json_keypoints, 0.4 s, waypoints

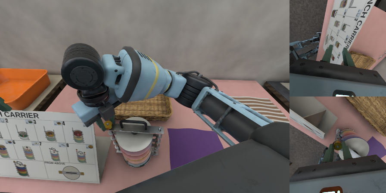R 385 30 1043, 0 1 -100, 49 -87 -1, 26. L 440 279 1131, 0 0 -100, 97 -25 0, 32. Base. Head -18 46. Camera 162 -25 1370, 66 -22 -72, -31 -95 0
{"right": {"points": [385.4, 28.0, 1162.9, 374.1, 49.7, 1043.2, 396.5, 9.8, 1042.6]}, "left": {"points": [439.9, 279.3, 1251.4, 464.9, 272.7, 1131.3, 414.1, 285.6, 1131.4]}, "base": [0.0, 0.0, 0.000], "head": [-0.316, 0.800]}

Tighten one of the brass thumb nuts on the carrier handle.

{"right": {"points": [386.3, 27.7, 1162.7, 381.2, 38.8, 1042.9, 389.7, 20.7, 1042.6]}, "base": [0.1, -0.1, 0.000]}
